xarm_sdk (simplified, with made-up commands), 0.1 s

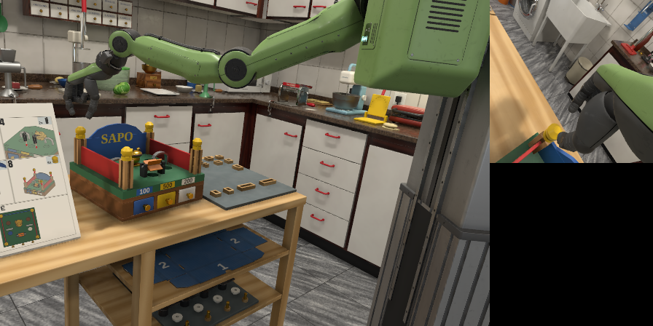R 760 -277 1021, 6 -1 -100, 97 -25 6, 20, tips 15 23 124, 15 71 125, 6 43 74, -10 40 66. Base. Camera 375 741 1225, -6 -96 -28, -99 3 12
arm.set_servo_cartesian([759.7, -276.7, 1020.8, 176.3, -0.4, 75.3])
arm.set_gripper_position(175)
arm.move_thumb(15.2, 22.6, 123.8)
arm.move_index(15.3, 71.3, 125.4)
arm.move_middle(6.5, 43.3, 73.8)
arm.move_ring(-10.1, 40.4, 66.0)
base.move(0.0, 0.0, 0.0)

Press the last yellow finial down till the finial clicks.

arm.set_servo_cartesian([758.6, -277.2, 1010.7, 176.2, -1.4, 74.5])
arm.set_gripper_position(178)
arm.move_thumb(15.4, 23.3, 123.9)
arm.move_index(15.2, 70.6, 125.1)
arm.move_middle(6.4, 43.7, 73.2)
arm.move_ring(-10.1, 40.4, 66.2)
